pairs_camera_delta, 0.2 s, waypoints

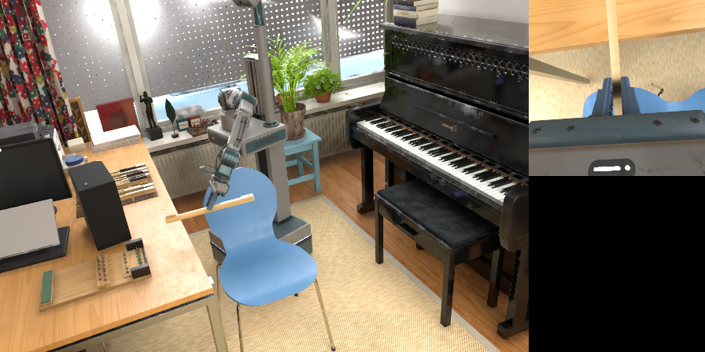R -229 125 1915, -40 89 24, -33 -38 86, 10. Base. Camera 1039, -12 -89 -44

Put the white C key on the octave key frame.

position x=-1 y=+0 z=+0 rotation rx=+0.1 ry=+0.0 rz=-0.1 grip=-10 | base forward=+26 left=+0 turn_left=+0.0
